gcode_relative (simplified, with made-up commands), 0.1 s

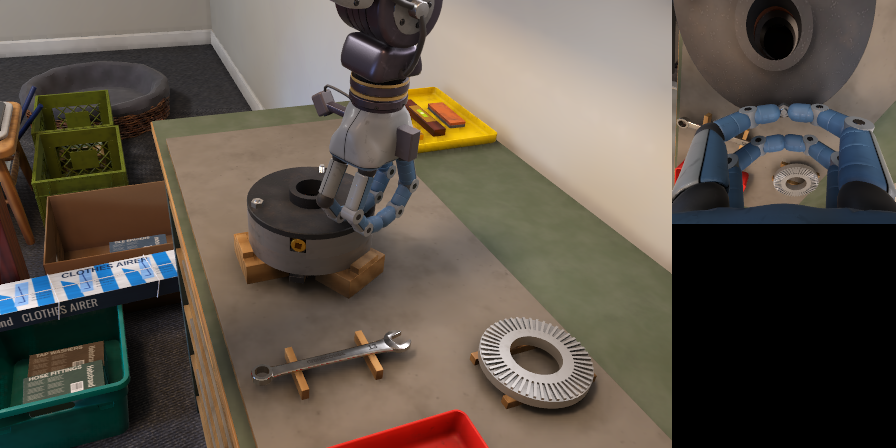R 864 134 104, -1 1 -100, 90 43 0, 7, tips 18 -11 131, 18 12 131, -18 6 129, -18 -6 129. Base. Camera 617 -377 483, 31 77 -56, 94 -35 4

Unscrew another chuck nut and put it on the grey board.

G91 G1 X2.4 Y3.1 Z0.0 A0.2 B-0.1 C11.7 S0.0
